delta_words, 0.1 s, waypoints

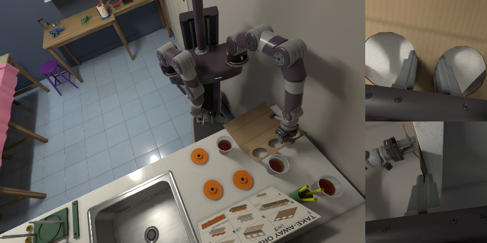R 106 996 553, 89 0 -46, 0 100 0, 1. L 391 951 384, 8 98 -17, 89 0 45, 31. Base. Camera 998, -16 85 50, 98 18 0

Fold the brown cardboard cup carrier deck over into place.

R right 1 near 2 tipaway 0 open 1 L left 10 up 29 away 23 tipnear 18 tipright 9 close 31 B500500500
